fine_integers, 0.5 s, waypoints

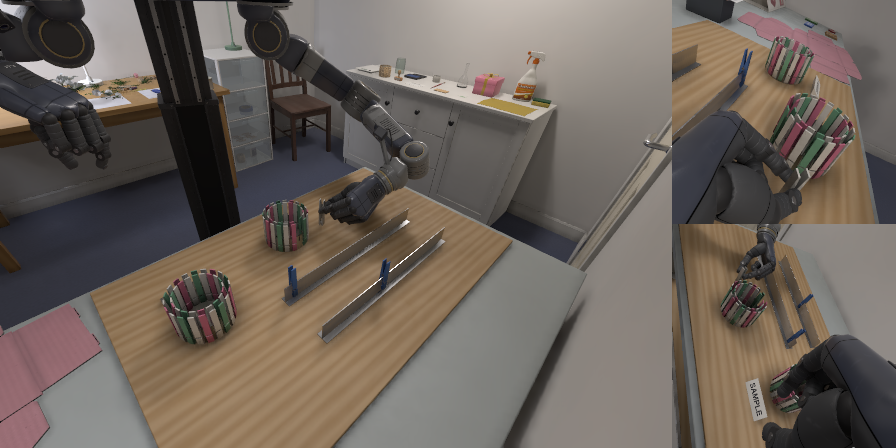R 403 -169 250, 0 0 -100, 36 93 0, 14, tips 15 26 124, 15 68 125, 7 44 74, -10 41 66, -21 39 59. L 405 229 61, -54 -66 -53, -78 63 0, 0, tips 14 -36 124, 16 -57 126, 7 -44 67, -10 -41 60, -21 -40 55. Base. Camera 942 -14 473, -70 36 -61, 42 90 4
40332,-16855,24976,-5826,-30865,-66,1447,1455,2617,12406,1518,6757,12530,652,4371,7379,-985,4075,6566,-2115,3921,5950,40538,22859,6079,9333,-19659,5168,0,1449,-3586,12414,1600,-5653,12609,674,-4396,6725,-979,-4114,6021,-2116,-4035,5464,0,0,0

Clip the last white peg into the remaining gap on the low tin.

40366,-16855,24966,-5826,-30860,-78,1465,1473,2670,12382,1437,6782,12499,647,4381,7400,-989,4087,6497,-2083,3923,5917,40556,22843,6017,9336,-19665,5156,1002,1441,-2701,12430,1559,-6561,12565,674,-4395,6829,-983,-4114,6119,-2096,-4035,5570,-1,1,-1
